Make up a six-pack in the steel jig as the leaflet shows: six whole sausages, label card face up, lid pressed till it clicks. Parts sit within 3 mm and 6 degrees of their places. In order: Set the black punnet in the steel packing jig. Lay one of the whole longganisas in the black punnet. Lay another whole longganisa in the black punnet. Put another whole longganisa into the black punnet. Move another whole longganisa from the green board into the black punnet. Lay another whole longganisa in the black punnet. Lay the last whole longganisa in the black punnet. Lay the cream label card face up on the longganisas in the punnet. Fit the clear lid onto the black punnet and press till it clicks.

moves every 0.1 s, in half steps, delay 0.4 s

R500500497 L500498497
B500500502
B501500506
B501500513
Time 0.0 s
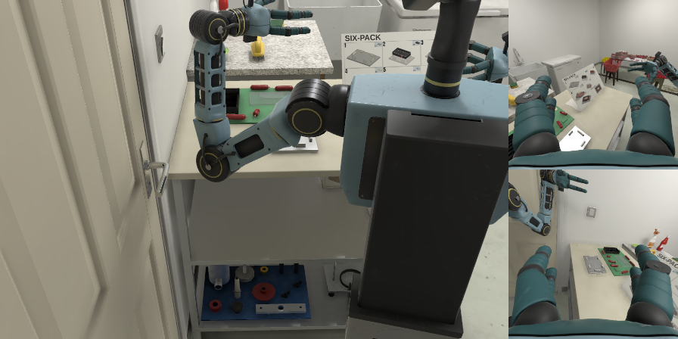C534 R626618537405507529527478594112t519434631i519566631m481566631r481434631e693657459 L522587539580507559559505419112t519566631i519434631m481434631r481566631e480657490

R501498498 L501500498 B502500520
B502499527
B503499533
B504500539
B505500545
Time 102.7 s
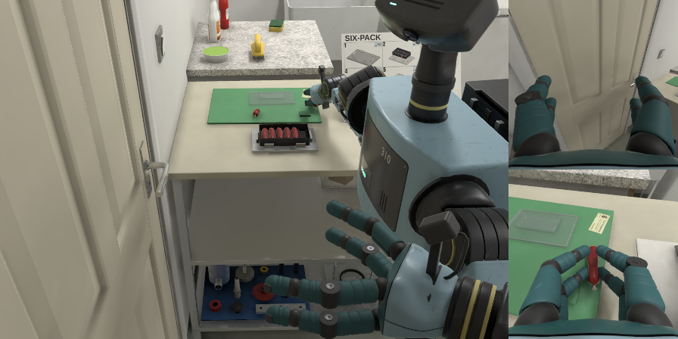C534 R555690639483558580598500521006t519489631i519511631m481512631r481487631e584668521 L514586337415507553553505585112t519566631i519434631m481434631r481566631e574657316

R481404421484508497500r500505499
R479414411483510496500
R477426401481512497500
R473446396480512496500r500505498e499496507
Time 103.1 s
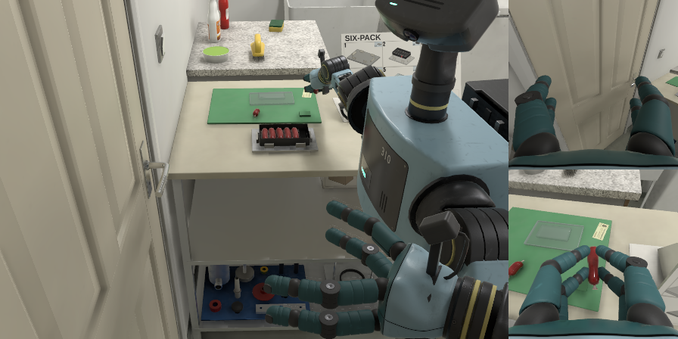C534 R554674632485561578598500519006t519489631i519511631m481512631r481488631e586667522 L514586337415507553553505585112t519566631i519434631m481434631r481566631e574657316

R473470390479512497500m500496498e499500502
R474500389477512496500m500495498e499506492
R474528389476512498500e497516476
R475552394476510498500e499524465
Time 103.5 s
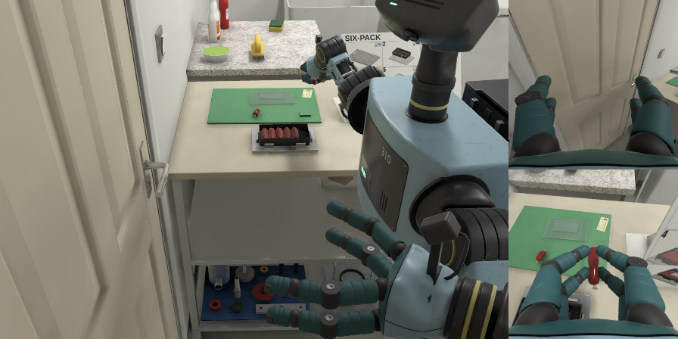C534 R550660616490568573599500513006t519488631i519511631m481512631r481488631e587666522 L514586337415507553553505585112t519566631i519434631m481434631r481566631e574657316

R475566403477510499500e499526455
R480566419482508500500e502524454
R485554440487506500500
R491536461490504499500m500495499
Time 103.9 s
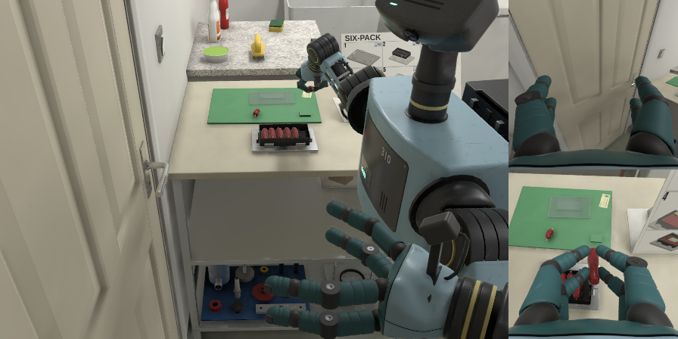C534 R545660597496576564600500506006t519488631i519511631m481512631r481489631e587667521 L514586337415507553553505585112t519566631i519434631m481434631r481566631e574657316

hold
R498508493
Rr500504499
hold
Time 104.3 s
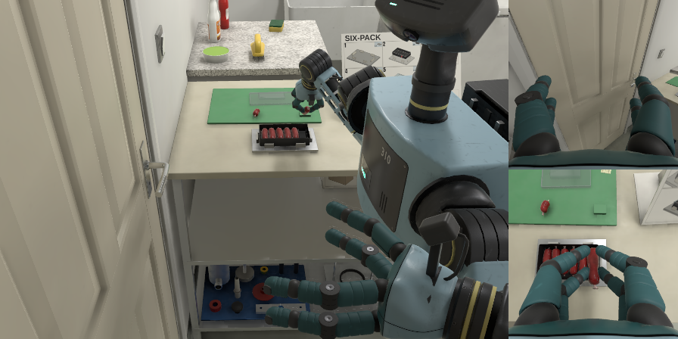C534 R541671583499582557600500501006t519488631i519511631m481512631r481489631e588672512 L514587337415507553553505585112t519566631i519434631m481434631r481566631e574657316

hold
hold
hold
Rm500496498
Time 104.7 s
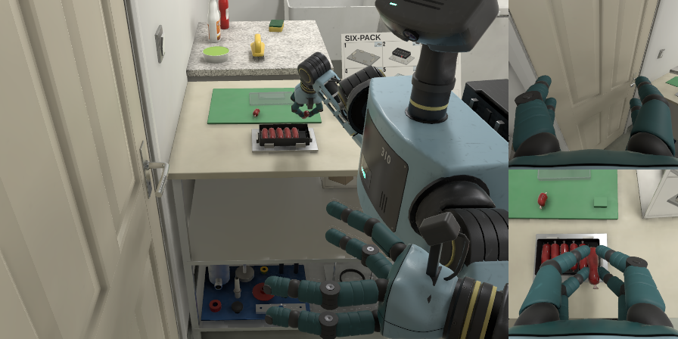C534 R541672582500583556600500501006t519488631i519511631m481511631r481489631e587672511 L514586337415507553553505585112t519566631i519434631m481434631r481566631e574657316

hold
hold
hold
Rr500505498
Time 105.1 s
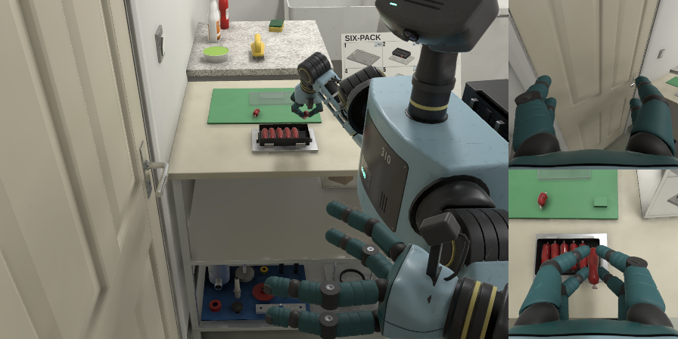C534 R541672582500583556600500501006t519488631i519511631m481511631r481488631e587672511 L514586337415507553553505585112t519566631i519434631m481434631r481566631e574657316

hold
hold
hold
hold
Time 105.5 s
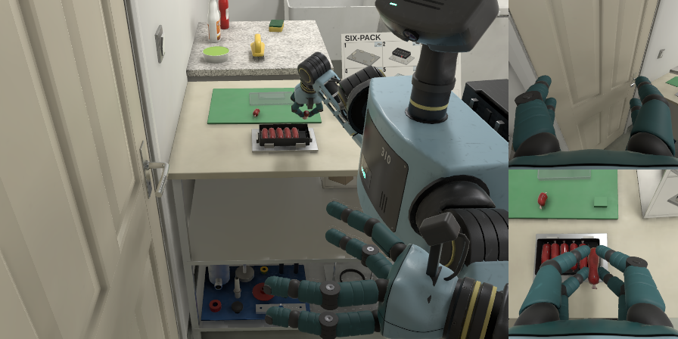C534 R541672582500583556600500501006t519488631i519511631m481511631r481488631e587672511 L514586337415507553553505585112t519566631i519434631m481434631r481566631e574657316

hold
hold
hold
hold
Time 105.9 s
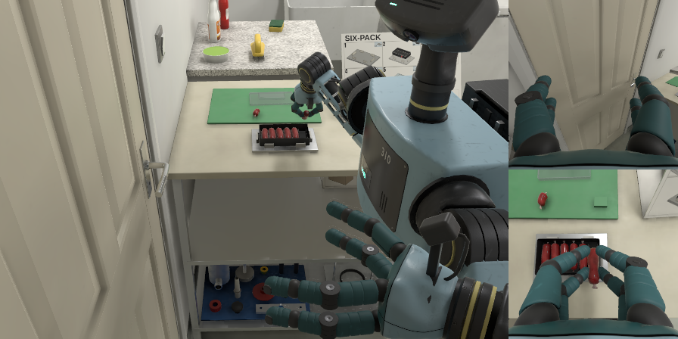C534 R541672582500583556600500501006t519488631i519511631m481511631r481489631e587672511 L514586337415507553553505585112t519566631i519434631m481434631r481566631e574657316

hold
hold
hold
hold
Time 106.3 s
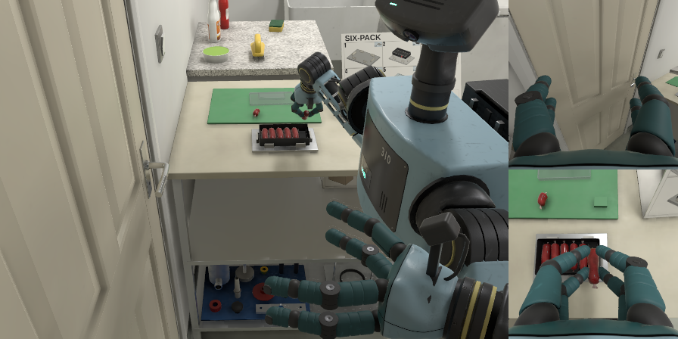C534 R541672582500583556600500501006t519488631i519511631m481511631r481489631e587672511 L514586337415507553553505585112t519566631i519434631m481434631r481566631e574657316

R500506506494502500500r500504498
R501516511489504501500
R499532523476506500500
R500546531469508500500
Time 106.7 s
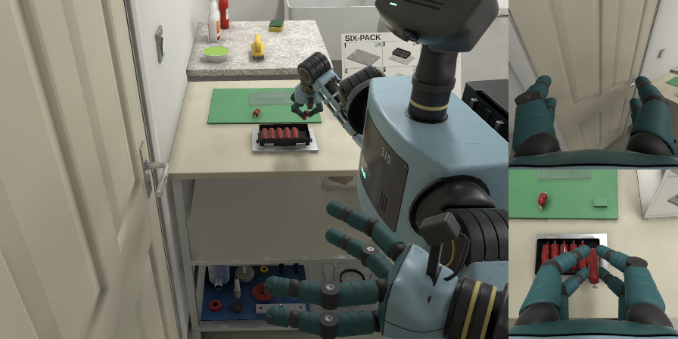C534 R541672582500583556600500501006t519488631i519511631m481511631r481489631e587672511 L514586337415507553553505585112t519566631i519434631m481434631r481566631e574657316

R500552537466508500500m500497498
R499554536469506500500
R498548530479504500500e486492522
R499540523m500496499
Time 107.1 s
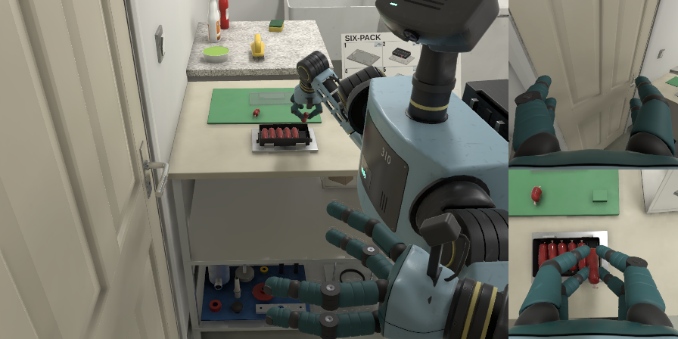C534 R541677585501589546600500498006t519488631i519511631m481511631r481489631e584672515 L514587337415507553553505584112t519566631i519434631m481434631r481566631e574657316

R502530513
R502520504t500494500i500507500m500503499r500497499
R502512501t500492500i500508500m500506499r500494499
Rm500507499r500493499
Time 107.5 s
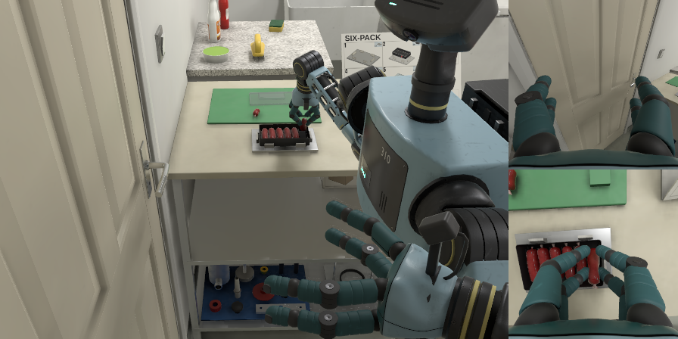C534 R541686590502595532600500494006t519488631i519511631m481512631r481489631e580671520 L514586337415507553553505584112t519566631i519434631m481434631r481566631e574657316

Rm500506500r500494499
Ri500502500r500496500
Rm500502501r500498501
Rm500500501
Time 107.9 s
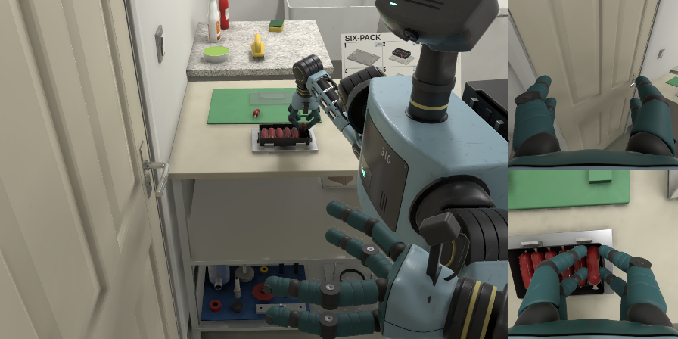C534 R541689591502595532600500494018t519483631i519516631m481516630r481485630e580671519 L514586337415507553553505585112t519566631i519434631m481434631r481566631e574657316

hold
hold
hold
R500490500
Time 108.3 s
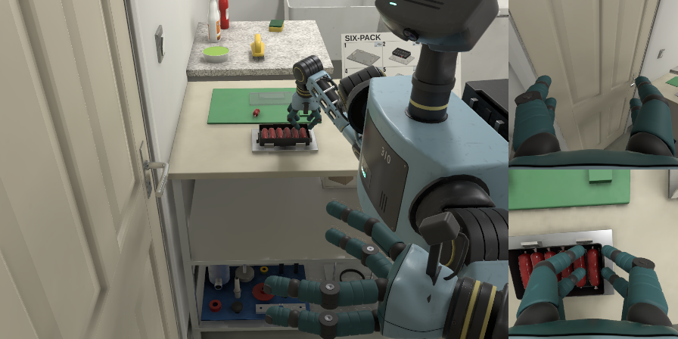C534 R541689591502595532600500494022t519481631i519519631m481520631r481480630e580671519 L514586337415507553553505585112t519566631i519434631m481434631r481566631e574657316

R500478500
R500458503
R498440509503500500500t500497500i500503500m500502500r500498500
R492428525511502499500
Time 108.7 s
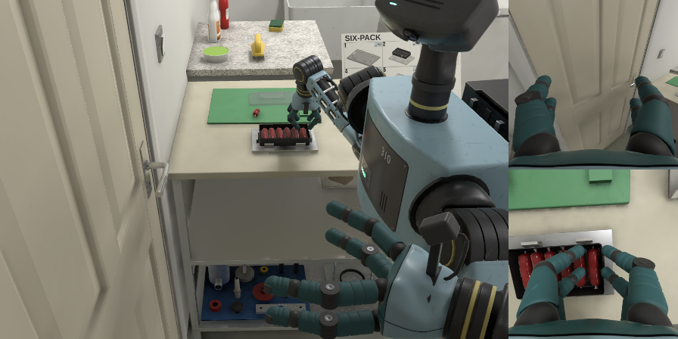C534 R541689591502595532600500494023t519481631i519519631m481520631r481480631e580671519 L514586337415507553553505585112t519566631i519434631m481434631r481566631e574657316

R486426544520506498500t500498500
R478430566531508498500e488470545
R474438580538510498500m500501500e489470543
R470450590542510497500e489472538
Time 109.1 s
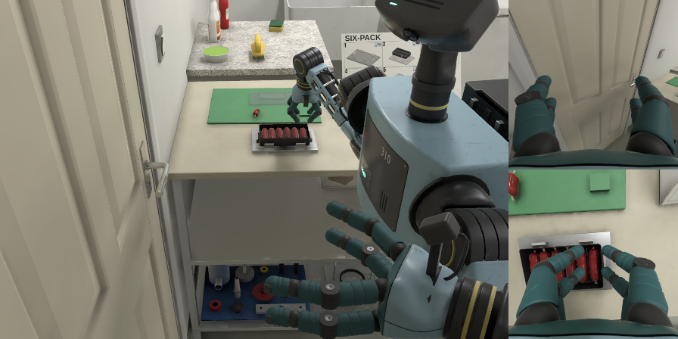C534 R540680593502594534600500494026t519479631i519521631m481521631r481479631e579669523 L514586337415507553553505585112t519566631i519434631m481434631r481566631e574657316

R470462593545510496500e487476531
R470474593546510495500e486480525
R472486592544510495500e487482521
R476494577538508496500
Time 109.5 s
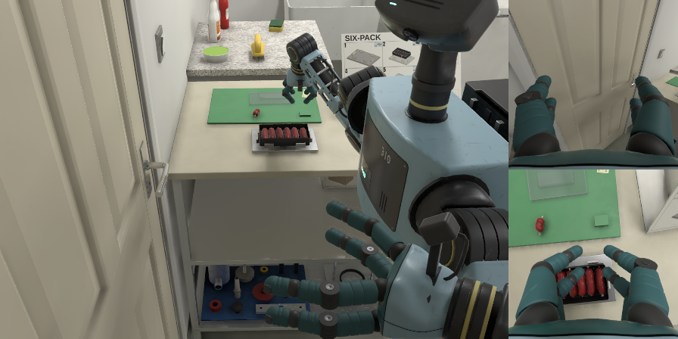C534 R537669606506586551599500489028t519478631i519522631m481522631r481478631e576664531 L514587337415507553553505584112t519566631i519434631m481434631r481566631e574657316

R481500560529506496500
R490502533520502498500
R495502515
R500500503
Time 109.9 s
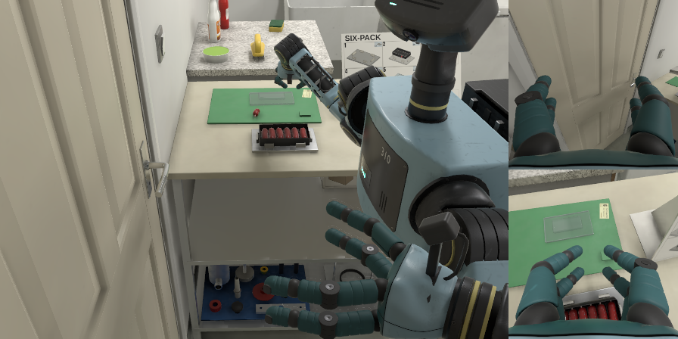C534 R532665622513571570598499482028t519478631i519522631m481522631r481478631e573660536 L514586337415507553553505584112t519566631i519434631m481434631r481566631e574657316

hold
hold
hold
hold
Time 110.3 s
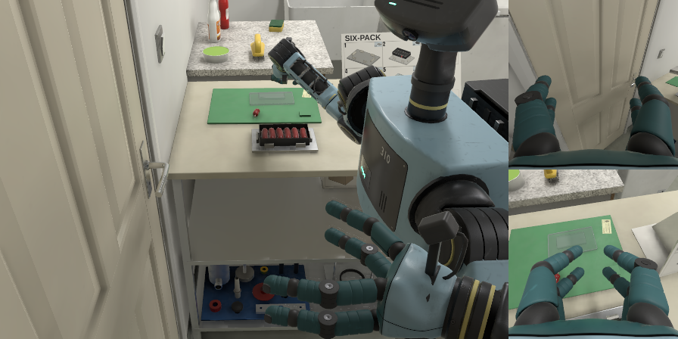C534 R531665627515565575598500481028t519478631i519522631m481522631r481478631e572660536 L514586337415507553553505584112t519566631i519434631m481434631r481566631e574657316

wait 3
B498497500
B493489500
B485477500
R506504508 B477465500
B471456500
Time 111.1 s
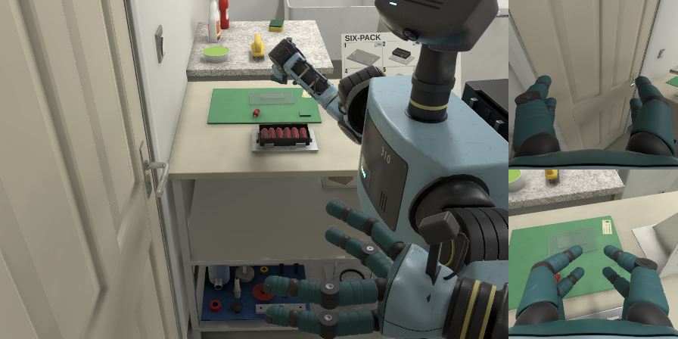C534 R531665627514564575598500481028t519478631i519522631m481522631r481478631e573660536 L514587337415507553553505585112t519566631i519434631m481434631r481566631e574657317

B467450500
B466449500
B468452500
B472458500
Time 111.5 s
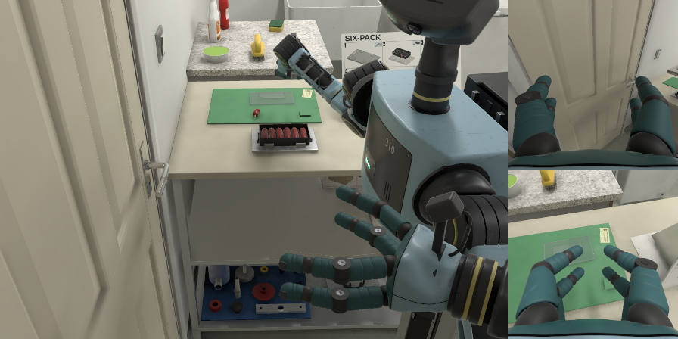C534 R538665641514564575598500481028t519478631i519522631m481522631r481478631e580660550 L521587351415507553553505584112t519566631i519434631m481434631r481566631e581657331

B478466500
B485477500
B493489500
hold
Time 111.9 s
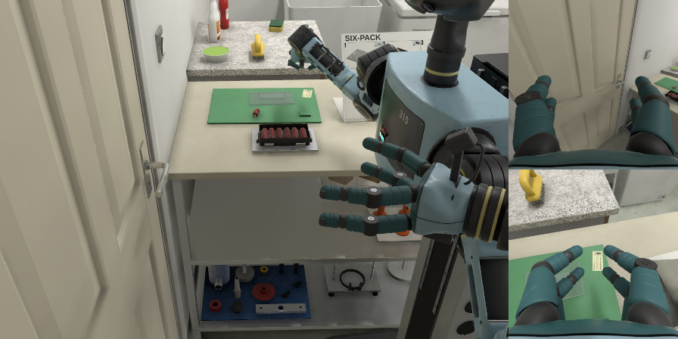C534 R548666661514565575598500481028t519478631i519522631m481522631r481478631e589660568 L531586372415507553553505584112t519566631i519434631m481434631r481566631e590657348

hold
hold
hold
hold
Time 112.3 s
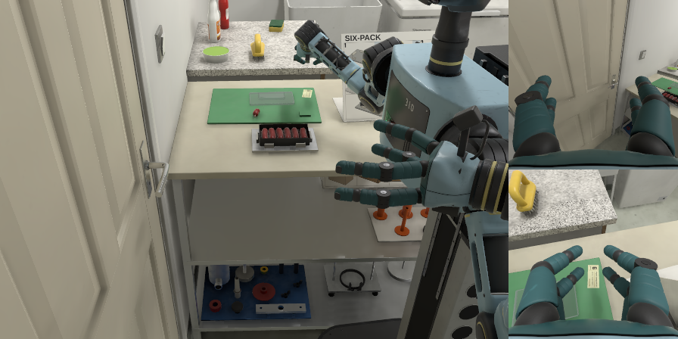C534 R553666670514565575598500481028t519478631i519522631m481522631r481478631e594660579 L536586381415507553553506585112t519566631i519434631m481434631r481566631e595657359

hold
hold
hold
hold
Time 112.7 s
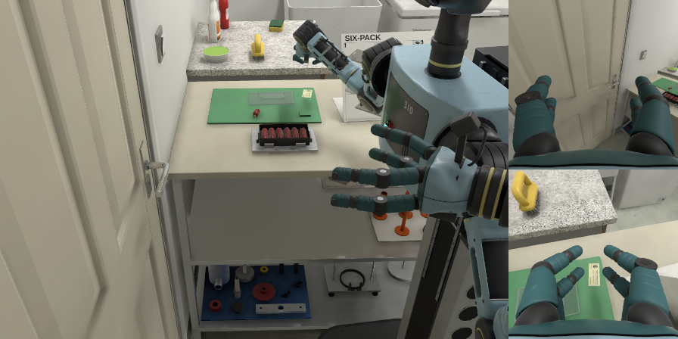C534 R552665669514564575598500481028t519478631i519522631m481522631r481478631e594660579 L535586380415507553553505585112t519566631i519434631m481434631r481566631e595657359

hold
hold
R501514498
R501532498
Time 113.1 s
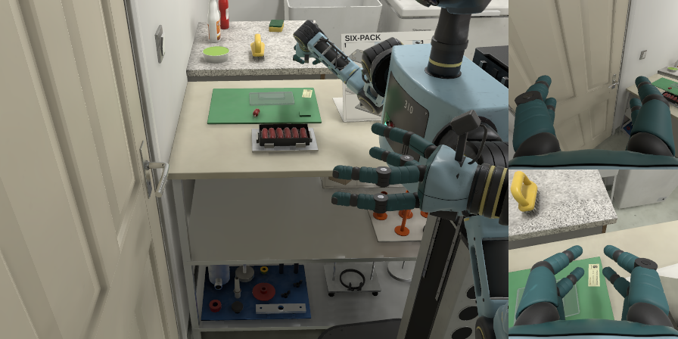C534 R552665669514564575598500481028t519478631i519522631m481522631r481478631e594660579 L535586380415507553553505585112t519566631i519434631m481434631r481566631e595657359

R501564496
R501584496e510522477
R501582496e510518477
R501564498500500500500e507512485
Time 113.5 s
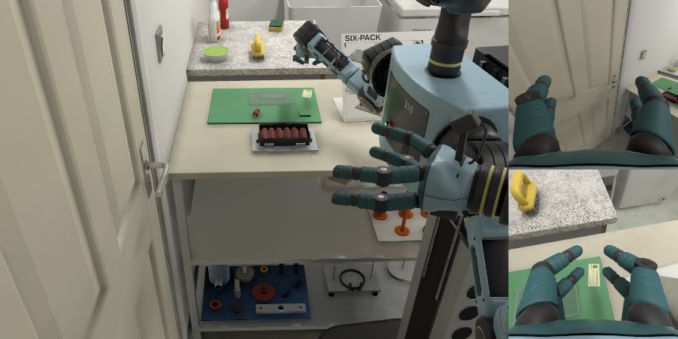C534 R552667669514564575598500481028t519478631i519522631m481522631r481478631e594661578 L535586380415507553553505585112t519566631i519434631m481434631r481566631e595657359

R501536498
hold
R501504498
R501500498
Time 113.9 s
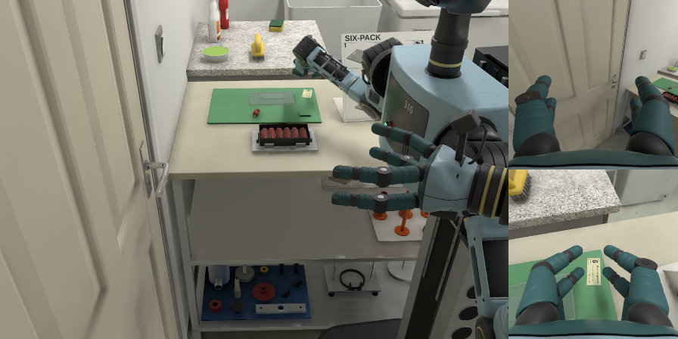C534 R552679669515564575598500481028t519478631i519522631m481522631r481478631e595664575 L535586380415507553553505584112t519566631i519434631m481434631r481566631e595657359

hold
R502500501
R502510504
R503522508
R504540514
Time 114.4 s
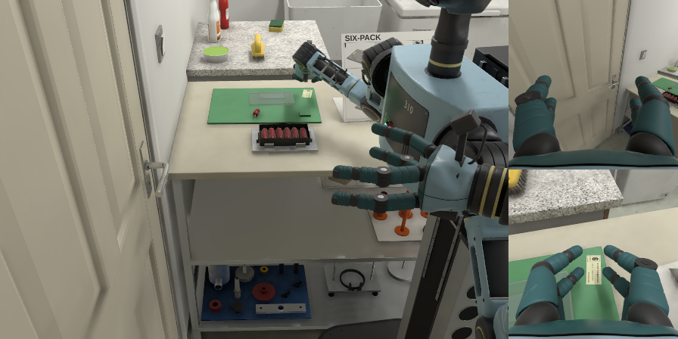C534 R552683669514564575598500481028t519478631i519522631m481522631r481478631e596664574 L535586380415507553553505585112t519566631i519434631m481434631r481566631e595657359

R504552517
R504554514
R503548508
R503536503e501502496
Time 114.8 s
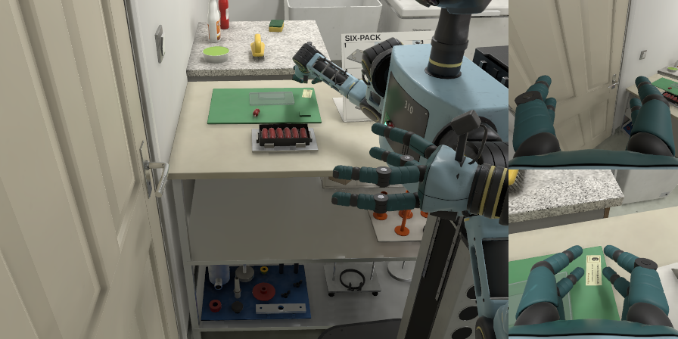C534 R552685670514564575598500481028t519478631i519522631m481522631r481478631e595665574 L535586380415507553553505585112t519566631i519434631m481434631r481566631e595657359

R503524500e503500500
R501512498
hold
hold
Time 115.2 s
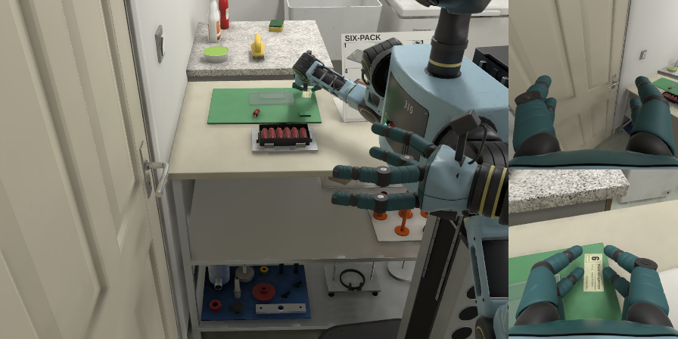C534 R553694672515564575598500481028t519478631i519522631m481522631r481478631e594666573 L535586380415507553553505584112t519566631i519434631m481434631r481566631e595657359

Rt500505500i500495500m500495500r500504500
hold
Rt500505500i500495500r500504500
Rt500505500i500495500m500494500r500504500
Rt500505500i500495500m500494500r500504500
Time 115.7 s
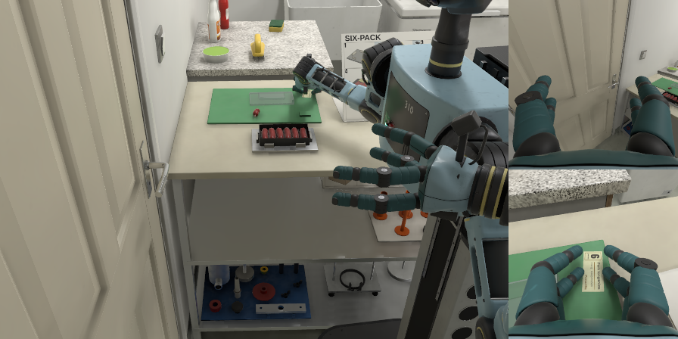C534 R553696672514564575598500481028t519478631i519522631m481522631r481478631e594666573 L535587379415507553553505585112t519566631i519434631m481434631r481566631e595657359

Rm500494500r500504500
Rt500501500i500498500m500497499r500501500
Rt500504498i500493497m500492497r500506498
Rt500505498i500492497m500490496r500508497
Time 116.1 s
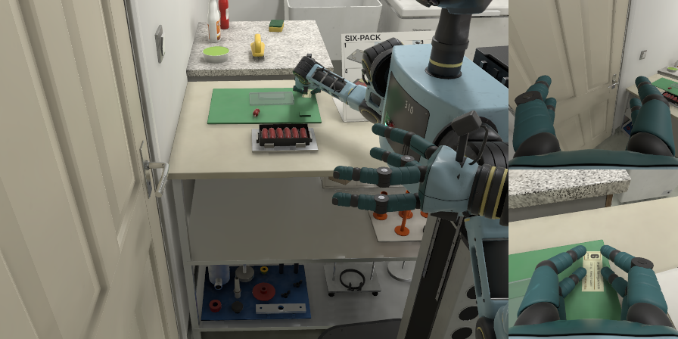C534 R553696672515564575598500481017t519484631i519517631m481519631r481482631e594666573 L535587379415507553553505585112t519566631i519434631m481434631r481566631e595657359

hold
hold
R500490500
R500478500t500496502i500506503m500496500r500503500
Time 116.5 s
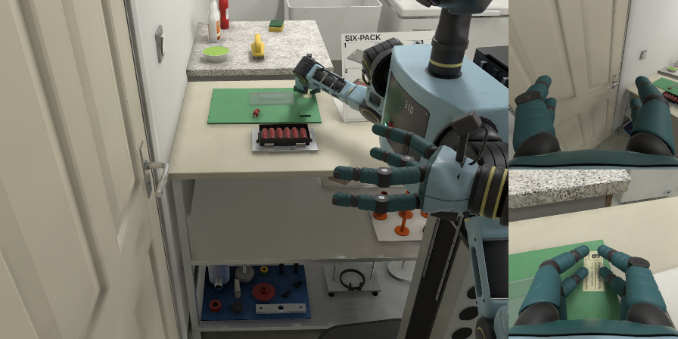C534 R553696672515564575598500481007t519489630i519511630m481516631r481484631e594666573 L535587379415507553553505585112t519566631i519434631m481434631r481566631e595657359

R500454494500496500500m500495500r500504500
R497436485500492500500r500505500
R495424469500484500500i500503501m500494499e529494496
R491422455500474500500i500501500m500494498r500506499e542496491
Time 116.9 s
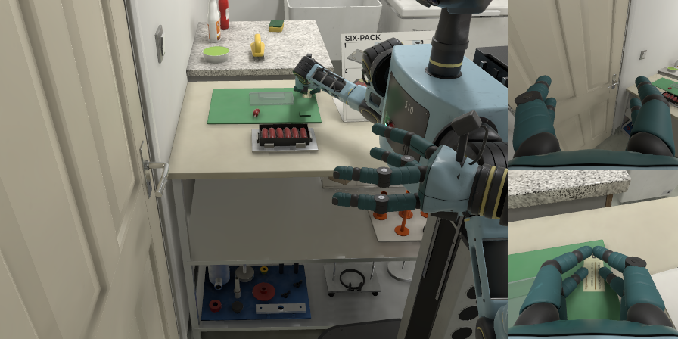C534 R553695672514564575598500481000t519492629i519507629m481516631r481484631e594666573 L535586380415507553553505585112t519566631i519434631m481434631r481566631e595657359

R485426440500464500500m500493498r500507498e552498482
R485430429500458500500m500493497e556500474
R483434422500454500500m500492497r500508497e556498472
R481440421500452500500r500509497e556496472
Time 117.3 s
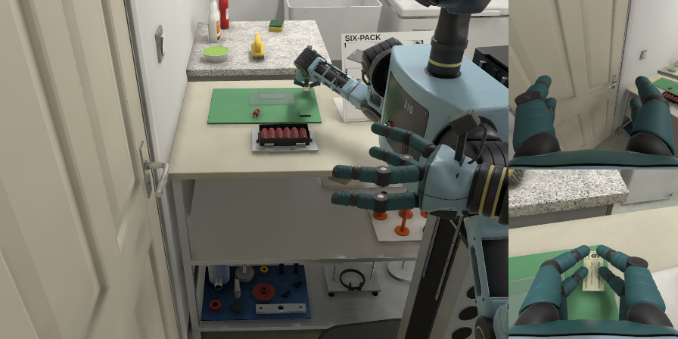C534 R552685669510564576599500487008t519488631i519512631m481515633r481484632e599665572 L535586380415507553553505585112t519566631i519434631m481434631r481566631e595657359

R480446419500452500500m500491497e552494473
R478454418500452500500m500491496r500510496e549492473
R478460418500450500500m500490496r500511496
R480464419500450500500
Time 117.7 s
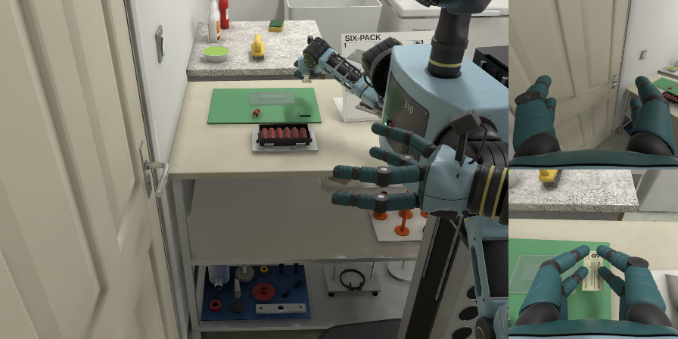C534 R548673657491564576599500512009t519488631i519512631m481515632r481484633e608665567 L535586380415507553553505585112t519566631i519434631m481434631r481566631e595657359

R480470419500450500500m500489495r500512495
R480478419497450500500
R480488419497450500500m500488495r500513495e538488472
R478496421497450500500m500487495r500513494e539486470
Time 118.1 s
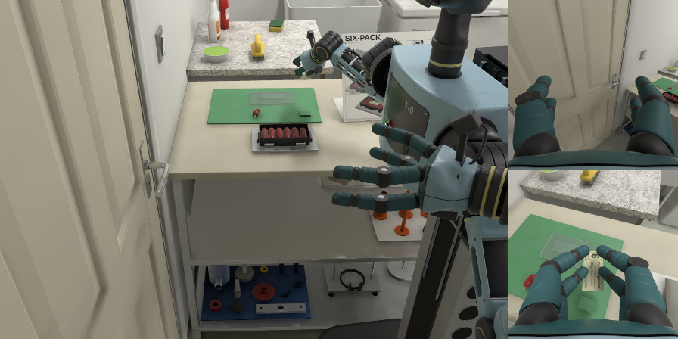C534 R545666644472564572593500536009t519488631i519512631m481516632r481484632e614664563 L535586380415507553553505585112t519566631i519434631m481434631r481566631e595657359

R478504421500450500500m500486495e536488467
R478512421500450500500r500514494e533490465
R478520421499450502500m500485494e530492465
R478526421499450502500r500515494
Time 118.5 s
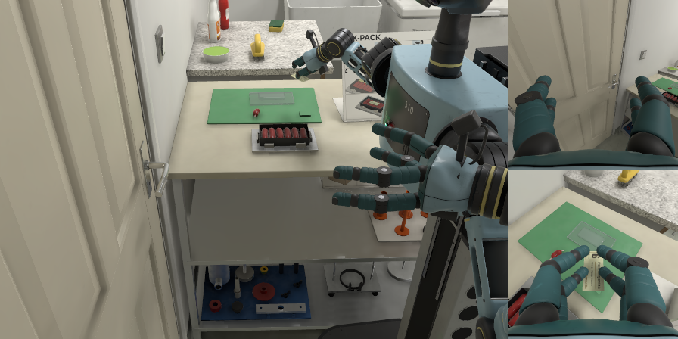C534 R540661628451564559576500564009t519488631i519512631m481516632r481485632e622662557 L535586379415507553553505585112t519566631i519434631m481434631r481566631e595657359

R478532421497450500500m500484494
R478538421497450500500m500483493r500516493
R478544421497450500500e511502472
R478550421499452502500m500482493r500517493e496516465
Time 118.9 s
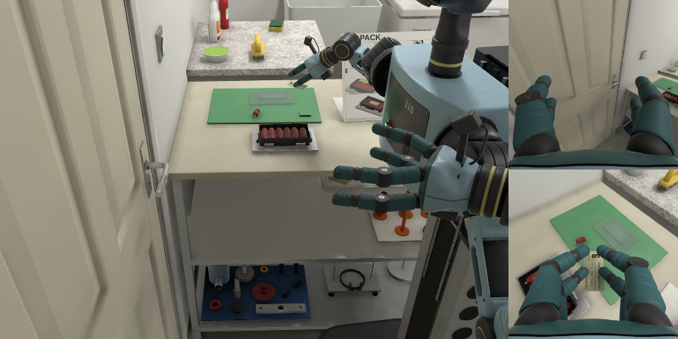C534 R536663616438564545558499582009t519488631i519512631m481516632r481485632e626661552 L535586379415507553553505585112t519566631i519434631m481434631r481566631e595657359

R477550422499452502500m500481493e492518469
R477550428500454500500m500481492r500518492e493512481
R483540443498464499500m500480492
R488530461498474499500r500519492
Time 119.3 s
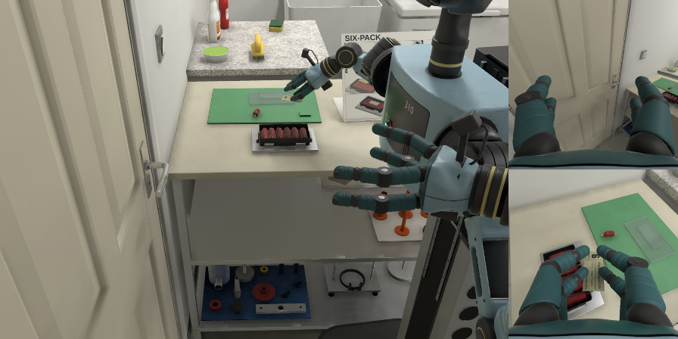C534 R532669602428564525532500595009t519488631i519512631m481516632r481485632e630660547 L535586379415507553553505585112t519566631i519434631m481434631r481566631e595657359

R494516479m500479491
R498508490499492502500r500520491
Rm500478491
Rm500477490r500521491
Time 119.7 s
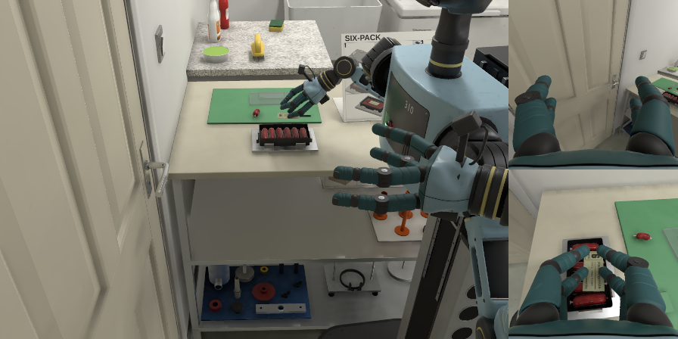C534 R527678588424564504504499600009t519488631i519512631m481516632r481485632e629662542 L535587379415507553553505585112t519566631i519434631m481434631r481566631e595657359

hold
Rm500476489r500522490
hold
R499500502r500523490
